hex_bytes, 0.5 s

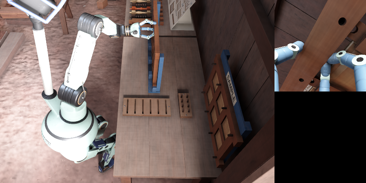R 108 975 1192, 99 -10 -2, 10 99 -1, 36, tips 0 -40 146, 9 17 139, -9 17 139. Base. Camera 1289, 0 81 59, 100 0 0

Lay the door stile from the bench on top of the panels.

8098287F7800800800D96800800800800800800800800800800800800
